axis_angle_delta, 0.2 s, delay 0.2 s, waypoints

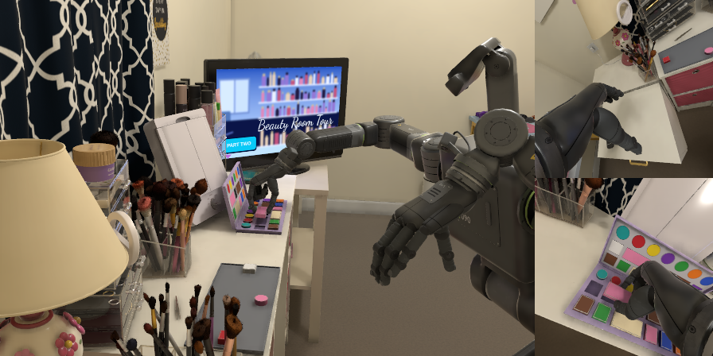R 481 -494 46, 7 20 -98, 94 -34 0, 14, tips 15 26 124, 15 67 125, 7 44 65, -10 42 58, -22 41 52. L 443 306 228, 0 0 -100, -100 0 0, 96, tips 15 12 123, 21 -106 124, 4 -106 125, -13 -107 122, -28 -104 102. Camera 837 956 568, -24 -93 -28, -97 24 3

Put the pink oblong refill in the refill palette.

right position: -0.1 -0.2 -1.3; rotation: -0.92 0.37 0.14 0.1; gripper: 0.0; thumb: 0.1 0.6 -0.1; index: 0.0 -0.4 -0.1; middle: 0.0 0.0 0.1; ring: 0.0 0.0 0.0; little: 0.1 -0.1 0.0
left position: 0.0 0.1 0.0; rotation: 0.87 -0.01 0.49 0.1
